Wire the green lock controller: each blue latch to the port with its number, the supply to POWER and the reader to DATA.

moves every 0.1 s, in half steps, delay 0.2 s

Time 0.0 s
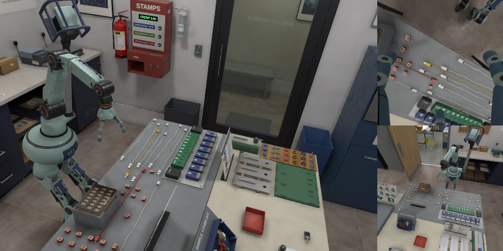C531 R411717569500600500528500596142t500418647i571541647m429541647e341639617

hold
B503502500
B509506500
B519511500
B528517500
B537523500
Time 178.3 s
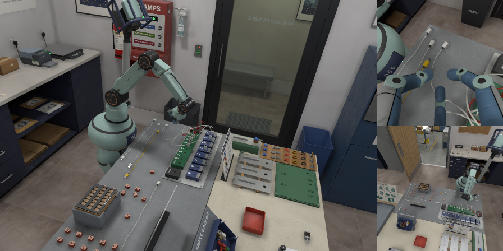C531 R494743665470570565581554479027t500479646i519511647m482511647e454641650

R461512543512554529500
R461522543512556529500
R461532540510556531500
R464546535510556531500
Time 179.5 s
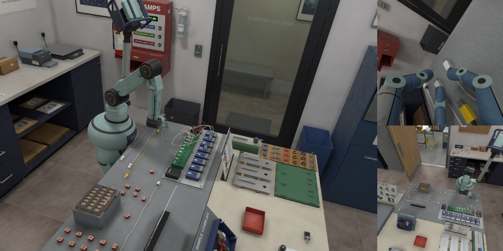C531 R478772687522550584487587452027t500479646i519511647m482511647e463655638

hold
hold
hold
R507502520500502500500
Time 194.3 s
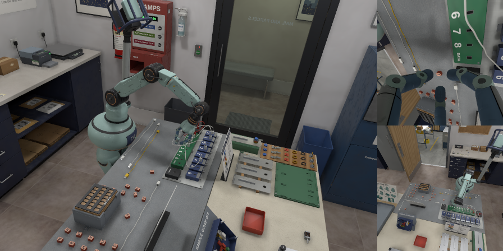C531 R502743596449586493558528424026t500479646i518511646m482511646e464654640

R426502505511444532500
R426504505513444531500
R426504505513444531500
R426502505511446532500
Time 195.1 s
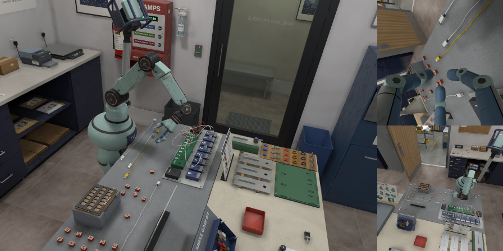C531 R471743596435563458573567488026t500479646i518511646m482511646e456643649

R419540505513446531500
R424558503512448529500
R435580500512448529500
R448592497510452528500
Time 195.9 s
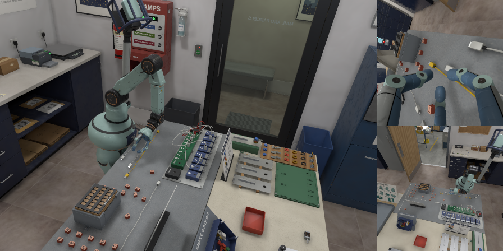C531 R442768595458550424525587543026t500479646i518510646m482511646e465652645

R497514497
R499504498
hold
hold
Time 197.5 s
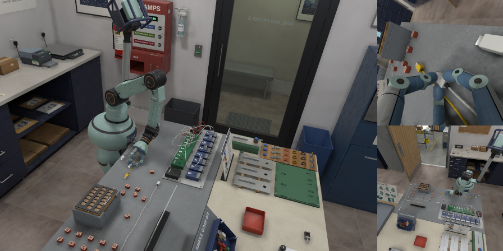C531 R438782583460550423524587544014t500486646i515505646m486505645e467664631

Rt500503498i494501498m505501499
Rt500512493i482494492m517494492
R499494498t500519488i473488483m526489484
R499482498t500518489i471488481m528488481
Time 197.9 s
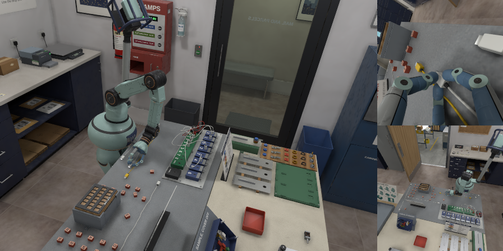C531 R438782583460550424524587544009t500491644i514503645m486503645e467664631

R500470500i472489480m528489481
R500462500
R500458500
R500460500
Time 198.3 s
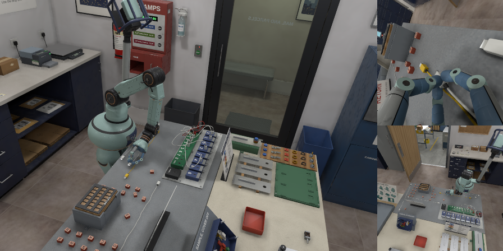C531 R438776583460550423524586544004t500496642i512502644m487502644e464658633

R500476500
hold
hold
hold
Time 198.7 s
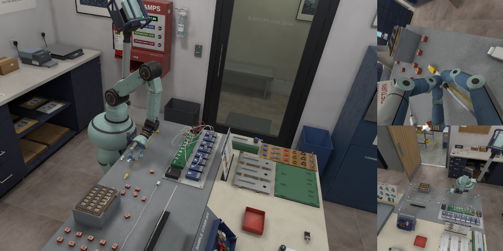C531 R438771583460550424524586544004t500496642i512503644m487502644e460653636

R500486500
R503470500503500500500
R512448505510500497500
R526430512518498493500
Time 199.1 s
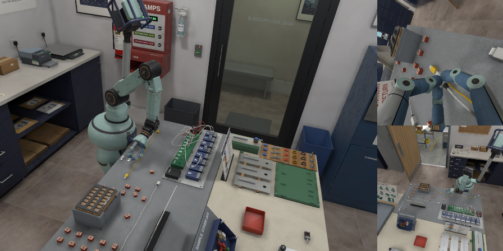C531 R438768583460551424524586545004t500496642i512503644m487502644e458649637

R544424518526498491500
R560428525534498490500
R579444533541498487500
R592466538547496484500
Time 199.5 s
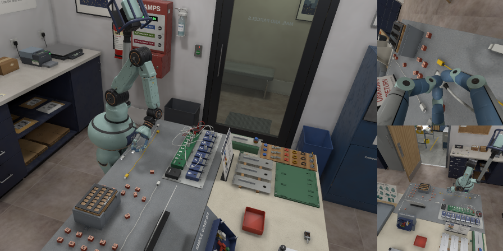C531 R447753587464566434528575560004t500496642i512503644m487502644e439633650

R599482540548496483500
R599492540553496482500
R599498540556496482500
R597500539554496481500
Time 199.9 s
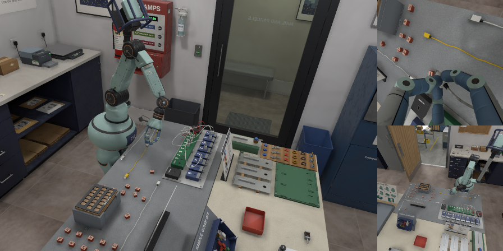C531 R467748597475589461534545583004t500496642i512503644m487502644e434629654

R599502540556496480500
R600502542557494481500
R601504540554494481500
R599506540551496483500
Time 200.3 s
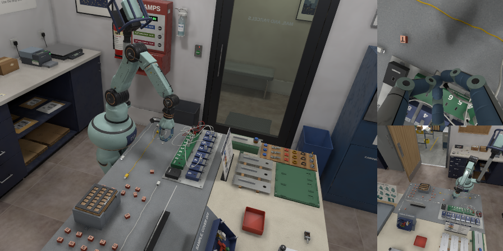C531 R489748607489599499534504594004t500496642i512503644m487502644e440633648

R597508541550498485500
R594514541545498486500
R582536536538498486500
R566558529532498489500
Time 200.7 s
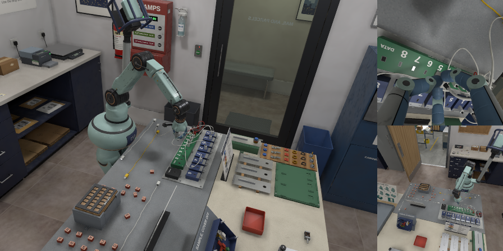C531 R511749616500594533529468590004t500496642i512503644m487502644e451644639

R538570518523498494500
R514570507513500497500
R500556500
R496534501
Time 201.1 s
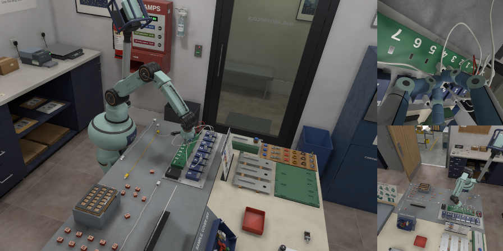C531 R521761621505587548525452584004t500496642i512503644m487502644e461656632

R498516501
hold
R500502500
hold
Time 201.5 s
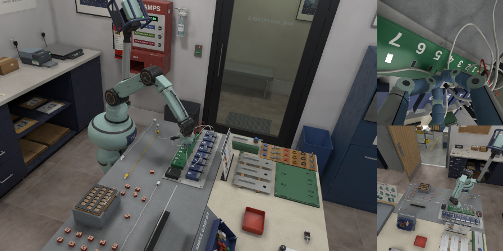C531 R521766621505587549526452584004t500496642i512503644m487502644e462658631

R497502500
R490500501497504503500
R484500500495506504500
R487508500497504503500
R494516499498502501500
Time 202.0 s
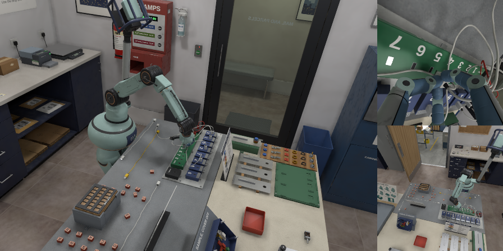C531 R519766621505588547528453584004t500496642i512503644m487502644e461656632

R500516500
R503510500
R504506499
R509502498
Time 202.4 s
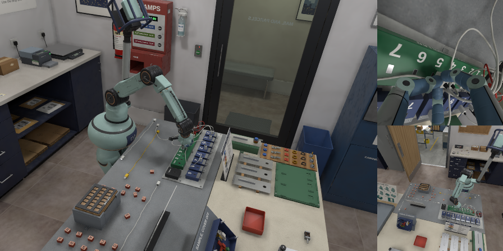C531 R518769621505588547529454584004t500496642i512502644m487502644e462657631

R515500496
R516500494
hold
R500500500
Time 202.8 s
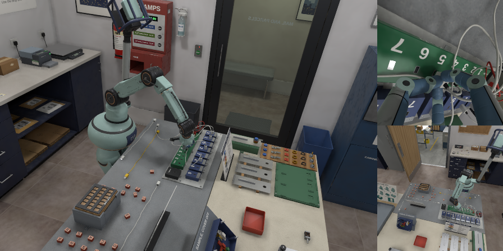C531 R521769620505588547529454584004t500496642i512502644m487502644e463659631

R497500503
R498502501
R500504500
R500508500
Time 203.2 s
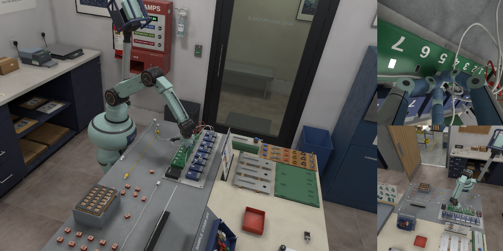C531 R521769620505588547529454584004t500496642i512503644m487502644e463659631

R499510498502500499500
R499512498504500499500
R500514500506500498500
R500514500506500498500
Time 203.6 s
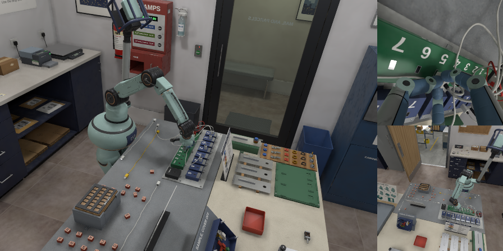C531 R521770620506588548529453583004t500496641i512503644m487503644e463660630

R498516501
R500518503
hold
hold
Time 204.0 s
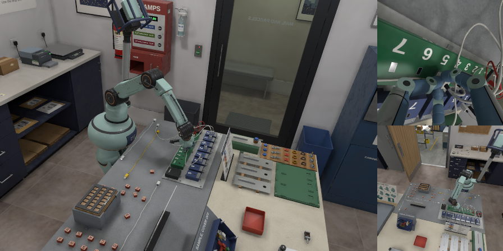C531 R521771619507586550528450582003t500497641i512503644m487504644e464661629

hold
R497506503t500509494i474490483m526489483
R496500501500500500500t500508495i476490484m524490484
R497500503t500502498i482494490m518493490
R498500501t500491503i496501498m505501498
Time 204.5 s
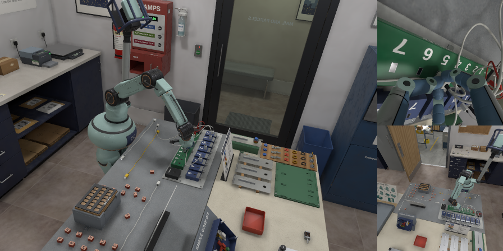C531 R520771619507586550528450582003t500497641i512502644m487503644e463661629

Rt500483505i505507502m496506502
R498502501t500483505i507508502m494507502
Ri506508502m494508502
Rt500496501i503505501m495506501
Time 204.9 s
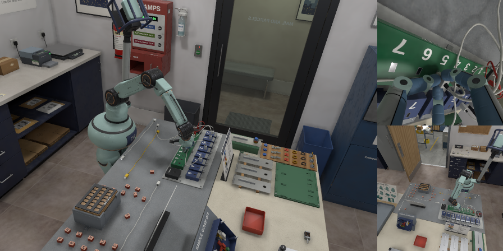C531 R520771619507586550528450582016t500485645i515505646m485506645e463661629

Ri500502500m499502500
R500498500497500500500
R500492503481500503500
R501486507463498505500m501499500
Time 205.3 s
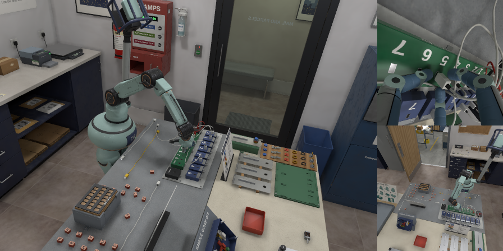C531 R520771619507586550528450582029t500478647i519511647m480512646e463660629

R502480512454498507500
R502480512453498506500
R502482509453498506500
R502484509455498506500t500505500i496497500m504498500
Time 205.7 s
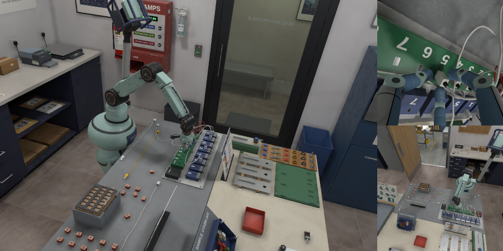C531 R520768620503597525529475592028t500478647i519511647m481510646e461650641

R502490506473498505500
R501496502t500505500i496497500m504498500
Rt500505500i495497500m504498500
R500500500500500500500t500505500i495498500m504498500
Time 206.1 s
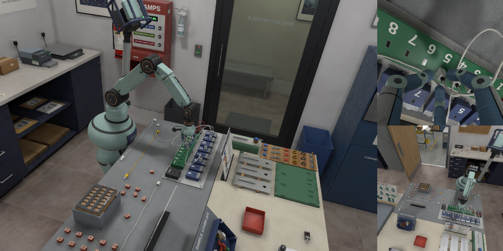C531 R520765621500600500528500596020t500482647i516509647m484508646e460647648

Rt500505500i495498500m504498500
R500500500t500504500i496498500m504498500
Rt500502499i497498498m503499499
Rt500507496i490494494m510495495
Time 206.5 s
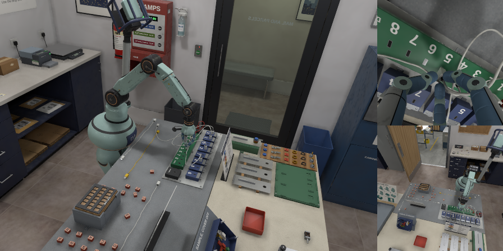C531 R520765621500600500528500596010t500487647i511507647m488506646e460647648

Rt500503499i496497498m504498498
R500502500t500504498i494497497m506497497
R500506500t500503499
R500514500t500503499
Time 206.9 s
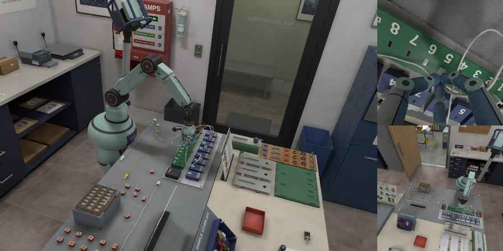C531 R520765621500600500528500596002t500492645i508504645m491504645e460647648

R500518500
R498522501
R498524501t500503498i493498497m506499497
R498528501t500504498i492498497m507498497
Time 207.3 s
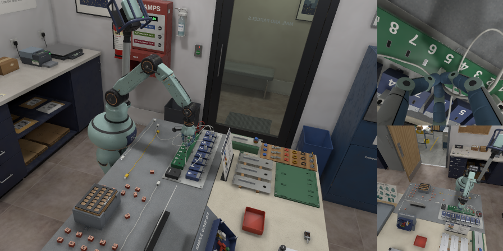C531 R521766621500600500528500596001t500492645i508503645m491503645e460647648

R500530500t500505497i491497497m508498497
R500524500t500506497i490497496m510498496
Rt500506497m511498496
R499524498i489497495m512498495
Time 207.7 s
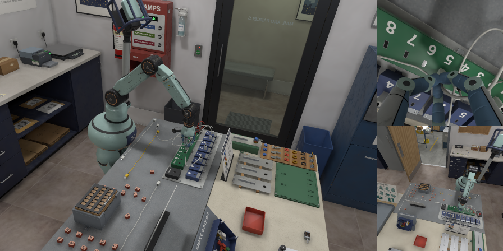C531 R521768621501600500528500596000t500493645i507501643m491501643e461648647

Rt500507496i488496495m513497495
Rt500508496i487496494m514496494
R499522498t500509495i486495493m515496493
R497510500500500500500t500510494i485495492m516495492
R496500501
R497498503t500504497i491498495m510498495
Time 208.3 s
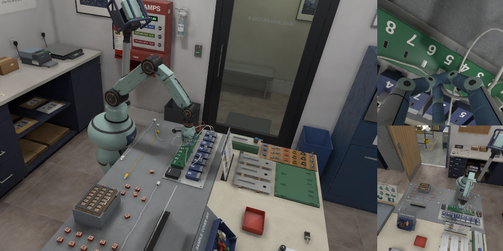C531 R521768621501600500528499596000t500494644i507501643m491501643e461648647

Rt500493501i502505500m499504500
R498500501t500485503i511510503m492508503
R498500501t500485503i512510504m491509503
Rt500491502i511508503m491510503
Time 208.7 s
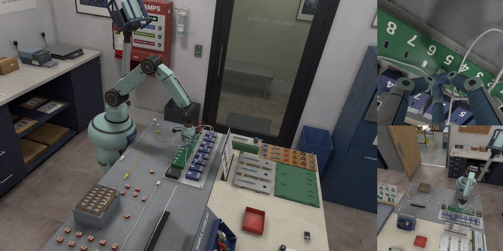C531 R520767621501600500528499596007t500488645i509504644m488503644e460647647

Rt500497500i505503501m493508502
Ri501501500m496506501
R500498500
R500484500
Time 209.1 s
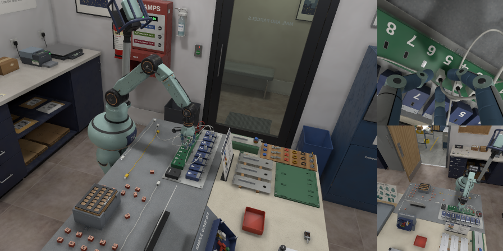C531 R520767621501600500528500596028t500479647i519511647m480512647e460647648

R500462500m500500499
R498430501501508504500m501499499
R495406504502518512500m502498499
R484408518504534520500m502498500
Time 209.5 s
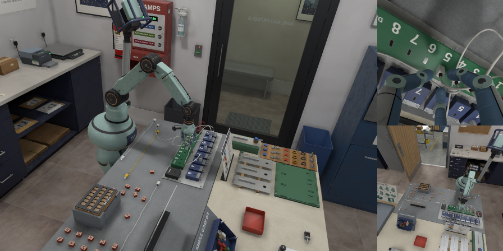C531 R520759621500600500530500595029t500479646i518511647m479513647e457644649

R471426534506548529500m502498500
R459458550507556533500
R451490559505558535500m501499500
R446504560505560535500
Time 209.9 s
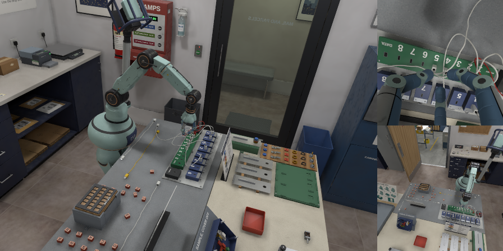C531 R514743628483598507559505581027t500479646i518511647m481511647e454640652

R448504556507560536500
R450504555508560535500
R451504554508558535500
R453504552508558535500
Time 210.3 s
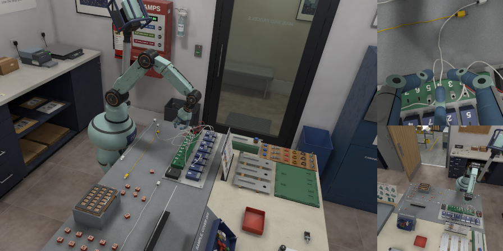C531 R502743641465591523585521549026t500479646i518511647m482511647e455641653

R456504550508558535500
R454502548505558535500
R453502547505558535500
R452502548507558533500
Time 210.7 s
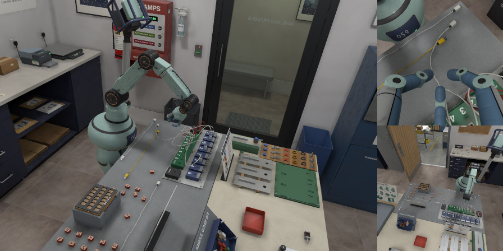C531 R493743651458581542591539516026t500479646i518511647m482511647e455642652

R452502548507558533500
R453504550507558533500
R451506551507558533500
R449514551507558533500
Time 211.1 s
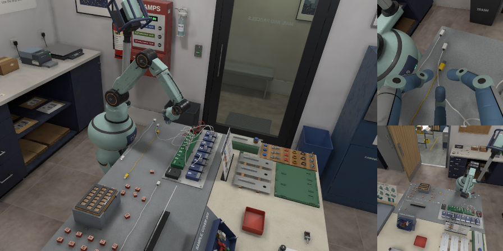C531 R482744664464566565574564477026t500479646i518511647m482511647e451639650

R449524551506558532500
R453540547506556532500
R458558543507556533500
R464578538507556533500
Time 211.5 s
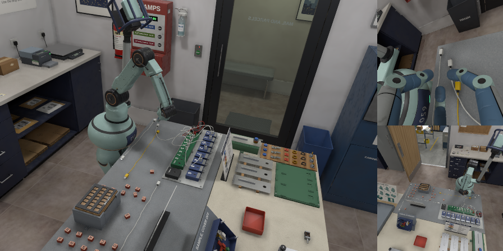C531 R472749676481556581540580454026t500479646i518511647m482511647e448638647

R470588533504554530500
R479586528502540522500
R488576523500524513500
R496556517499510506500
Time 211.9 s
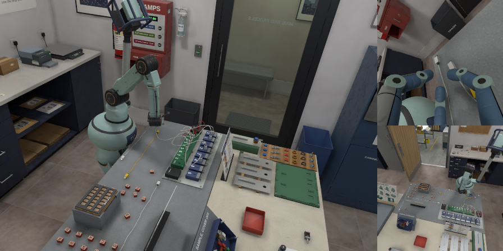C531 R466766683501550587503587450026t500479646i518511647m482511647e457649637

R498536510500502503500
R498516504
hold
hold
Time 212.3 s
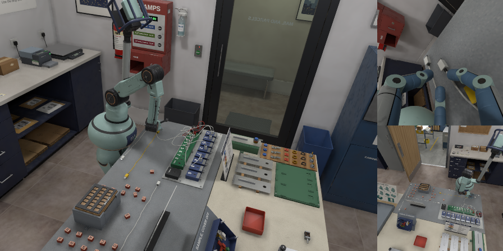C531 R465775686503549587498587451026t500479646i518511647m482511647e464657634

R504502520
R506506539
R506510545
R504512539
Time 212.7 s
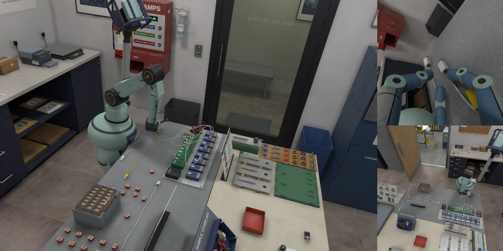C531 R466776690503550587498587450026t500479646i518511647m482511647e466658637

R502516530
R501518520t500505500i495497500m505497500
R501516510t500502500i497498499m503498499
R501514504t500510496i487492494m513492494
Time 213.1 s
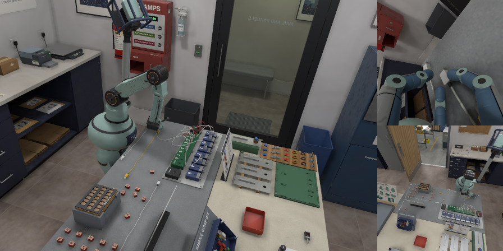C531 R466779697503550587498587450025t500480646i518510647m483510647e471661641

R501512502t500505500i496497500m504497500
R500508500t500503501i501501501m499502501
R500504500t500500502
R500504500t500501499i494500498m506499498
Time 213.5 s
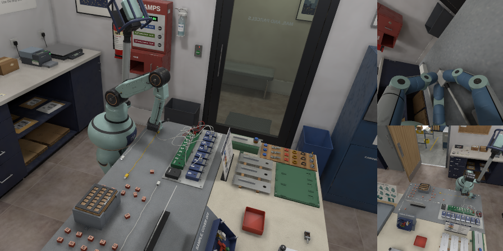C531 R467781697503550587498587450014t500487646i515506646m485506646e472664641

Rt500511494i483493491m517493491
R500502500t500518488i473488482m527487482
R498492501t500519488i471487479m529487479
R498478501t500513492i471488479
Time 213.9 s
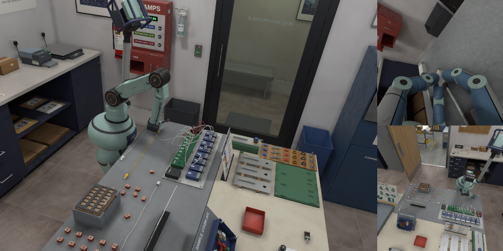C531 R467782697503550587498587450006t500494642i513503645m487503645e473664641

R500468500t500511493
R500462500i471489479m529489479
R500460500
R500460500500500500500
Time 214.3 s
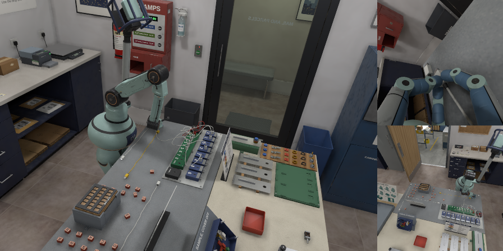C531 R466776697504550587498587450004t500496641i513502645m487503645e468658643

R500476500t500510494
hold
hold
hold
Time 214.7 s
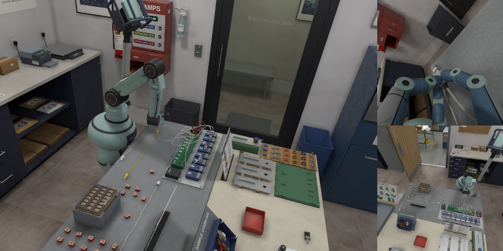C531 R466770698504550586498587450004t500496641i513502645m487503645e464652645

R502486499i470490479
R503470497497500500500
R514448491491502502500
R530430483484502503500
